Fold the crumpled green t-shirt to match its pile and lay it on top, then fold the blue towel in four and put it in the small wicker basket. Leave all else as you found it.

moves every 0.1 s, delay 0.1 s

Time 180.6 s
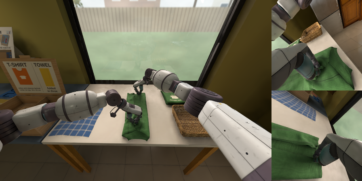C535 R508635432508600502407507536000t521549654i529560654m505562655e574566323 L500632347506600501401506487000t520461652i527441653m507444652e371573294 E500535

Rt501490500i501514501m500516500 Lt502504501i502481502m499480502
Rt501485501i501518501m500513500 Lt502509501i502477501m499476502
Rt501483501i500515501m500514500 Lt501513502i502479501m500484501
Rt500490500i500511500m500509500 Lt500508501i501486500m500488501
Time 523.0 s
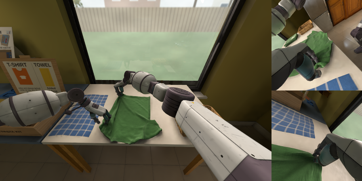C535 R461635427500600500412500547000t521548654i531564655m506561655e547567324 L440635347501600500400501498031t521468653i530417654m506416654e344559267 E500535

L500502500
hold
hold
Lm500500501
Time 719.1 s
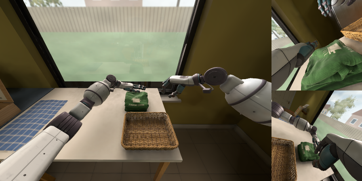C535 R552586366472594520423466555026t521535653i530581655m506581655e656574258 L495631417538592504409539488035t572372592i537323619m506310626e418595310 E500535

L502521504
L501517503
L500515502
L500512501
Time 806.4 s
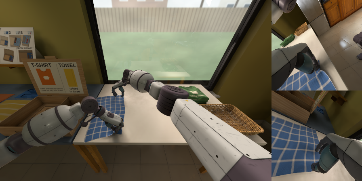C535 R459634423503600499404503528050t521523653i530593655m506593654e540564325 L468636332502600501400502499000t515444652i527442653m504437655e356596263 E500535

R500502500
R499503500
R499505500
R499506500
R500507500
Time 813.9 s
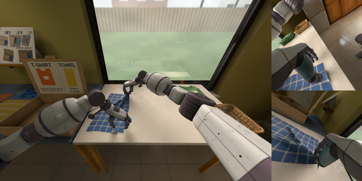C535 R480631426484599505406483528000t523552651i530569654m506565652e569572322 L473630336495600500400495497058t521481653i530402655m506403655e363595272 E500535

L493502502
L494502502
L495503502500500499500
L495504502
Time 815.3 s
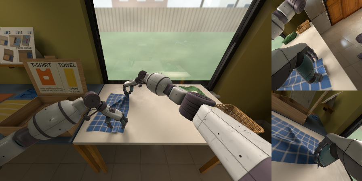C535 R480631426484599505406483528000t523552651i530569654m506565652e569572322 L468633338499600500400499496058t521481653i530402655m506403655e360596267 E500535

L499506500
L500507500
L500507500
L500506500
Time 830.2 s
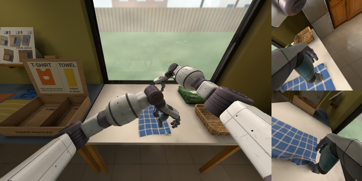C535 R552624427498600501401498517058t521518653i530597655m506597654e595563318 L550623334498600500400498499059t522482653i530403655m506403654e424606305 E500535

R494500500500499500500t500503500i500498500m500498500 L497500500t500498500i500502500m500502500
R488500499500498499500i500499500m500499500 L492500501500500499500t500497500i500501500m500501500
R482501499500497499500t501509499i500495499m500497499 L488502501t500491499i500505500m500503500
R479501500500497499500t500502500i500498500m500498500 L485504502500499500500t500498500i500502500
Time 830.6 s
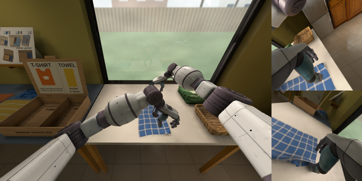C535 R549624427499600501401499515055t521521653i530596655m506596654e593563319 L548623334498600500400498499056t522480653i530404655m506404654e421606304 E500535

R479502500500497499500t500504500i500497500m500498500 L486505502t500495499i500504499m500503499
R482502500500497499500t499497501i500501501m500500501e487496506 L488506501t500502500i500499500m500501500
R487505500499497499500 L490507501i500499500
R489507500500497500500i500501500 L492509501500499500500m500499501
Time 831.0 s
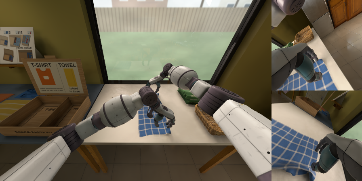C535 R541625427500600500401500511049t522524653i530593655m506594654e589562320 L543625335498600500400498498048t522475653i530407654m506407654e417607302 E500535

R491513499500497500500t500499500 L493511501
R493515500500497499500 L494513501500500499500t500501500
R494514500 L496512501
R497513500500498499500 L497511500
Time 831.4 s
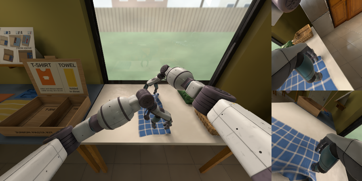C535 R537630427501600500400501506052t521522654i530594655m506595655e582564322 L540630335499600500400499497051t522478653i530406654m506406655e414609300 E500535

R499511500 L499509500
R500509500 L500508500
R501508500 L501507500
R500508500 L501507500
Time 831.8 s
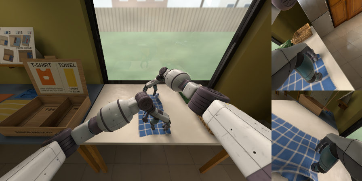C535 R536634427501600500400501504052t521522653i530594655m506595655e579565322 L539634335499600500400499497052t522478653i530406654m506406655e413611298 E500535

R500507500 L500506500
R500506500 L499505500
R500504500 L499504500
R500504500 L500505500
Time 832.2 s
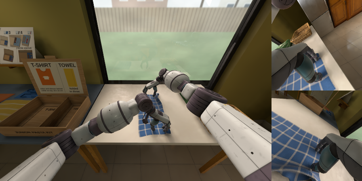C535 R536637427501600500400501504052t521522654i530594655m506594655e577566322 L539636335500600500400500498052t522478653i530406654m506406655e413612297 E500535

hold
Lm500500499
Rm500501500
hold
Rt500502500i500499500m500498500 Lt500499500i500501500m500501500
Rt500506500i500495500m500495500 Lt500495501i500504501m500505501
Rt500509500i500492500m500491500 L499505501t500492501i500508501m500508501
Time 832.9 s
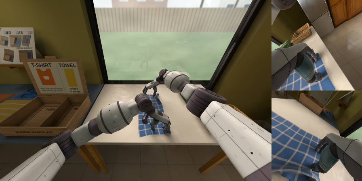C535 R536638427501600500400501504051t521522654i530594654m506593654e577567323 L539636336501600500400501497051t522478653i530406654m506406654e413612297 E500535

Rt500505499i500490500m500495500 Lt500494500i500507500m500506500
R501504501t500505499i500496500m500495500 Lt500490498i500508499m500503499
R500504501500500499500t500504500i500496500m500497500 L498506500t501480495i500514497m500506498
Lt502474493i500517496m500508498
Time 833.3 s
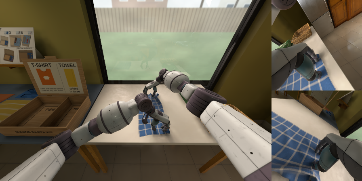C535 R536638427501600500400501504036t521529653i530585654m506586654e577567323 L539636336501600500400501498034t522468653i529414654m506413654e413612297 E500535

Rt500503500 Lt502480494m500508498
Rt501507498i500495499m500497499 Lt501490497m500506499
Rt501516496i500489498m500494499 Lt499502502i500500501m500502501
Rt501515496 Lt499506503i500498502
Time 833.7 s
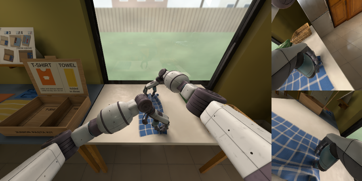C535 R536638427501600500400501504026t522535652i530582654m506582654e577567322 L539637335500600500400500498002t523447647i529427651m506422652e413612297 E500535

Rt500509498i500494499 Lt499508503i500497502
Rt500500501m500498500 Lt499507502m500500501
Rt499495502i500502501 Lt499506502i500496502m500500501
Rt499495502m500500501 Lt500505502i500495502m500499501
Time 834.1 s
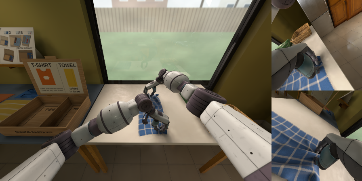C535 R536638427502600500400502504010t522545650i530574652m506577653e577567322 L539637335500600500400500498010t522455651i529427652m506423653e413612297 E500535

Rt500495501m500500501
Rt500497501i500502501 Lt500502501
Rt500497501i500502501 Lt500502501
Rt500497501i500503501
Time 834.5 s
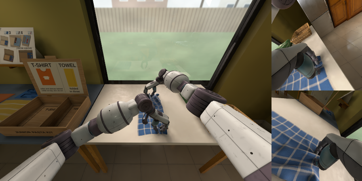C535 R536638427502600500400502504015t522540652i530574653m506577653e577567323 L539637335500600501400500498014t522458652i529426653m506423653e413612297 E500535

Li500497501
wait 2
Ri500502501 Lt500503500
L500504501
Rt500506499i500497500m500498500 L500499501t500505501i500495501m500497501
Rt501515496i500492498m500495499 L500494501t500510501i500490501m500492501
Rt502523492i500486495m500492497 L500493501500500499500t500514501i500487501m500488501
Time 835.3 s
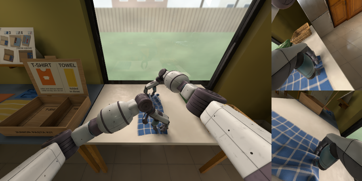C535 R536638427502600500400502504016t522539652i530575654m506576654e577567323 L539636335499600500400499498018t522461653i529423654m506422654e413612297 E500535

Rt502519493m500493497 L499495501t500512500i500489500m500489500
Ri500491497m500495499 L499498500
L499498500
Rt502513495i499490497 L498499500
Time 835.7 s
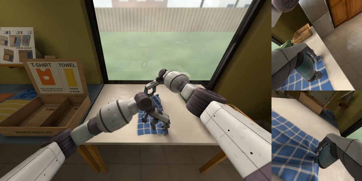C535 R536638427502600500400502504000t522551649i530569652m506568651e577567322 L539634335500600500400500498045t521475653i529409654m506409654e412611298 E500535

R501502500t502514495i499489496m500497499 L497500500
Rt502515495 L497500500499500499500
Ri500488496 L497500501
Rm501498500
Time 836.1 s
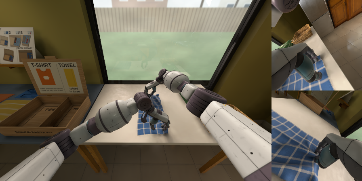C535 R536638427502600500400502504000t522551650i529569653m506567651e577567322 L538634335501600500400501498046t522475653i529409654m506409654e411611297 E500535

Ri500487496m501497500
Rt502516494
Ri500486495m500497499
Rt502518494m500497499 Lt500501500i500499500m500499500
Rm500496499 L499501501t500504500i500496500m500496500
Rt502518493i499486495 L497502502500501500500
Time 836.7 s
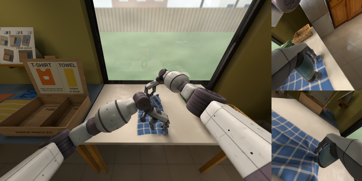C535 R536638427502600500400502504000t522551651i531569653m506565652e577567322 L537634335501600500400501498047t521475653i529408654m506408654e411611297 E500535

Ri498485494m500496498 L497503502
Rt502519492m500496498 L498503502500501500500
Ri499484494 L499504501
L500506501
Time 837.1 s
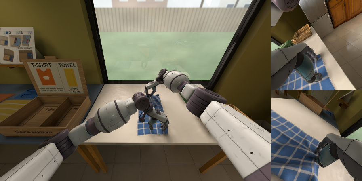C535 R536638427502600500400502504000t522551651i529569654m506565652e577567322 L536635336501600500400501499053t521479653i530405654m506405654e410611297 E500535

L500507500
Rm500496498 L500508500
L500506500
hold
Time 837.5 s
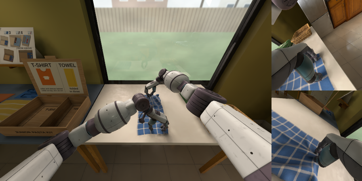C535 R536638427502600500400502504000t522551651i530568654m506564652e577567323 L536636336501600500400501499053t521479653i529405654m506405654e410612296 E500535

Rm501496498 L500506501m500500501
Li501500501
Lt500499501
Lt500495500i500503500m500503500
Li500506500m500505500
Lt500495500
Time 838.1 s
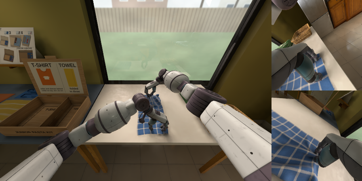C535 R536638427502600500400502504000t522551651i530568654m506564652e577567323 L536636336501600500400501499051t521478653i530406655m506406654e410612296 E500535

Lt500495500i500505500m500505500
Li500505500m500504500
Lt500495500m500504500
Lt500495500
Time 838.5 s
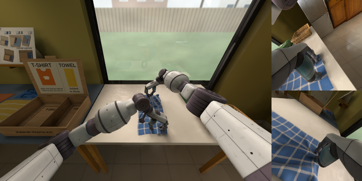C535 R536638427502600500400502504000t522551651i530568654m506564652e577567323 L536636336501600500400501499041t521475653i530413655m506413654e411612296 E500535

Lt500495500
Lt501493499i500505499m500502500
Lt502484497i500511498m500505499
L500506500500500500500t502481496i500514497m500506499
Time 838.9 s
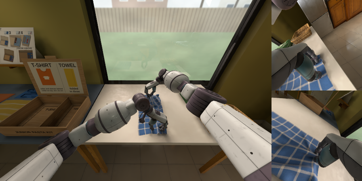C535 R536638427502600500400502504000t522551651i530568654m506564652e577567323 L536636336501600500400501499031t522468653i530418654m506416654e411612296 E500535

Lt501487497i500509498
Lt500497500i500503500m500503500
L499504501t499504501i500499501m500500501
Lt499506502i500498501
Li500498501m500500501
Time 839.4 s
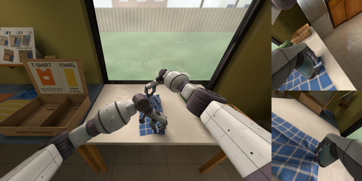C535 R536638427502600500400502504000t522551651i530568654m506564652e577567323 L536637336502600500400502499013t522458651i530426653m506421653e410612296 E500535

Lt499505501i500497501
Lt499505501m500500501
Li500497501
Lt500504501
hold
Lt500497500i500502500m500501500
Lt501488497i500507498m500504499
Lt502480494i500513496m500507498
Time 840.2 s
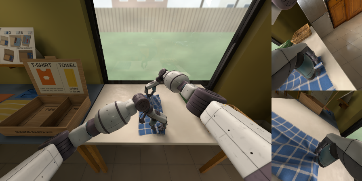C535 R536638427502600500400502504000t522551651i530568654m506564652e577567323 L536637336501600500400501499013t522459651i530427653m506423653e410612296 E500535

Lt502481494i500512496m500507498
hold
Lt501488496i500509497m500503500
Lt501487496i499510497m500503500
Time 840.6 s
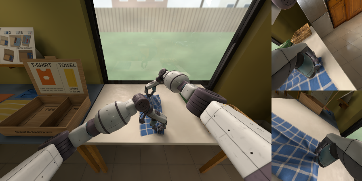C535 R536638427502600500400502504000t522551651i530568654m506564652e577567322 L536637336502600500400502499000t523450649i530431652m506429651e410612296 E500535

Li499511497m500503500
Lt501486495i499512496m500504499
Lt502485495i500513496m500504499
Lt502484494m500504499
hold
Lt502483494i500514495m500504499
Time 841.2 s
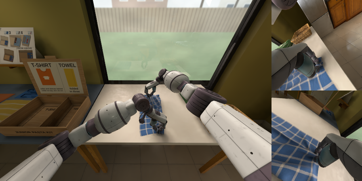C535 R536638427502600500400502504000t522551651i530568654m506564652e577567323 L536637336502600500400502499000t522451651i530432653m506432652e410612296 E500535

hold
Lt502482494i499514495
R501503501 L499504500t502481493m501504498
R501501501 L499502500i499515495m501505498
R501497501 L500499500
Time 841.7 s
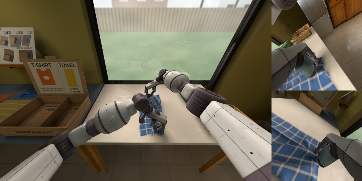C535 R536637427502600500400502504000t522551651i530568654m506564652e577567323 L536636336502600500400502499000t522451651i530432654m506433652e410612296 E500535

R502492502 L500494500
R501487502 L501488499t502480492m500505498
R501483501 L501483498i498515493
R501480500 L501480498t502479492
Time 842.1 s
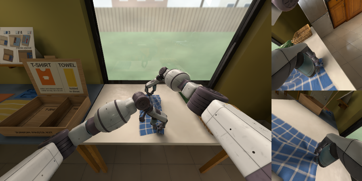C535 R537634428502600500400502504000t522551651i530568654m506564652e578565322 L536633336501600500400501499000t522451651i531433654m506434652e410611297 E500535

R502477501 L501477498
R503475502e507485501 L502474498
R503473501 L502473499
R504473500 L502473499
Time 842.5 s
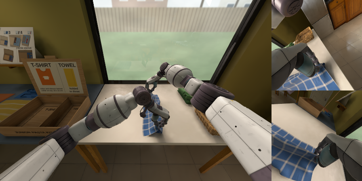C535 R538622428502600500400502504000t522551651i530568654m506564652e582559323 L537621335501600500400501499000t521451651i528432654m506434652e412606301 E500535

R504473500 L503473499500500499500
R505474501 L504473499e504487510
R506474501499500499500 L505474500e505486511
R506473500 L507473500e507487511
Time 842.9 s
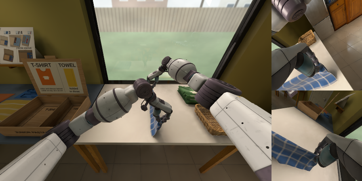C535 R540611428502600500400502504000t522551651i530568654m506564652e584555323 L538611335502600500400502499000t521451651i528432654m506434652e413602304 E500535

R506474500 L508473499499500499500e509488510
R507475500 L507476499
R505481500500500499500 L505481500500500499500
R503488500 L504488500
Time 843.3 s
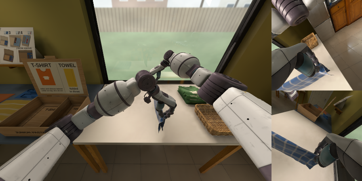C535 R542601429503600500400503504000t522551651i530568654m506564652e585549323 L541600334503600500400503499000t521451651i528432654m506434652e417597309 E500535

L502495500
L500499500
hold
hold
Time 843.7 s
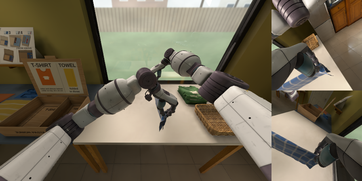C535 R543599428504600500400504504000t522551651i530568654m506564652e586548323 L542598334504600500400504499000t521451651i528432654m506434652e418595310 E500535

hold
hold
hold
hold
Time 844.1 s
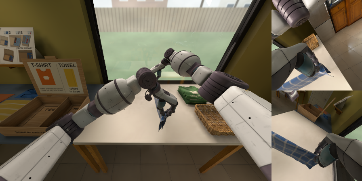C535 R543599428504600500400504504000t522551651i530568654m506564652e585548323 L542598334504600500400504499000t521451651i528432654m506434652e418595310 E500535

hold
hold
hold
hold
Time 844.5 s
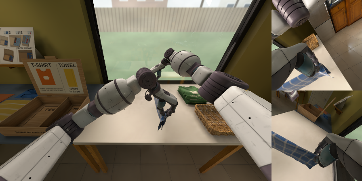C535 R543599428504600500400504504000t522551651i530568654m506564652e585548323 L542598334504600500400504499000t521451651i528432654m506434652e418595310 E500535

hold
hold
hold
hold
